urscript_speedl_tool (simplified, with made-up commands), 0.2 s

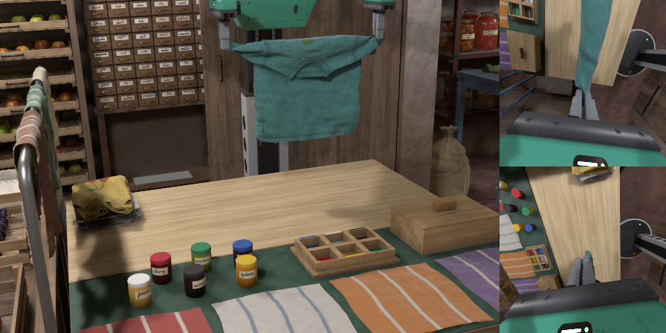R -75 195 1615, 0 100 0, -31 0 95, 4. L 369 199 1752, 0 100 0, -29 0 96, 5. Base. Camera 1462, -1 32 95, 100 4 0

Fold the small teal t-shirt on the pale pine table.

right: speedl(in_tool([-0.002, -0.003, 0.000, 0.00, 0.00, 0.00]), a=5)
right: rq_move(243)
left: speedl(in_tool([-0.002, 0.001, -0.005, 0.00, 0.00, 0.00]), a=5)
left: rq_move(239)
set_base([0.000, 0.000, 0.00])
